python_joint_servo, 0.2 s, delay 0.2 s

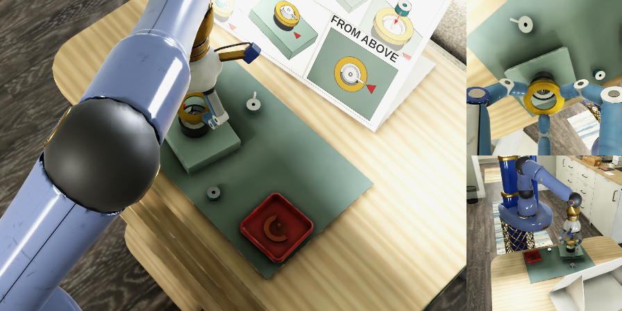R joints 37 42 49 92 -35 63 -165, 559 -34 86, 0 -1 -100, -99 -11 0, 50, tips 0 -34 137, 28 16 133, -29 16 134. Torso joints 485. Base. Camera 84 -344 933, 44 22 -87, 45 -89 0
arm.servo_j([0.643, 0.736, 0.859, 1.597, -0.614, 1.097, -2.878])
arm.gripper.move(0.050)
arm.move_thumb(0.000, -0.034, 0.137)
arm.move_index(0.028, 0.016, 0.133)
arm.move_middle(-0.029, 0.016, 0.134)
torso.move(0.485)
base.move(0.000, 0.000, 0.000)

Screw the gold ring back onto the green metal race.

arm.servo_j([0.666, 0.764, 0.904, 1.607, -0.655, 1.099, -2.958])
arm.gripper.move(0.035)
arm.move_thumb(0.000, -0.026, 0.134)
arm.move_index(0.015, 0.010, 0.128)
arm.move_middle(-0.015, 0.009, 0.127)
